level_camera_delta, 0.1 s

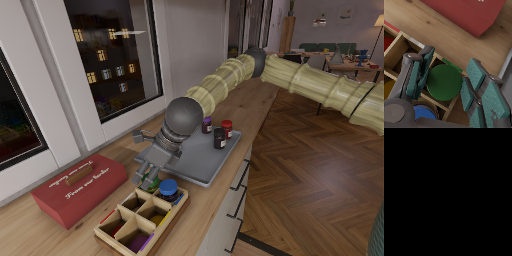R -150 361 413, -54 83 13, 21 -1 98, 49. Base. Camera 1363, -2 46 89, 100 4 0

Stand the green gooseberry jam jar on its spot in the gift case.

R500501500500500500510 B500500500
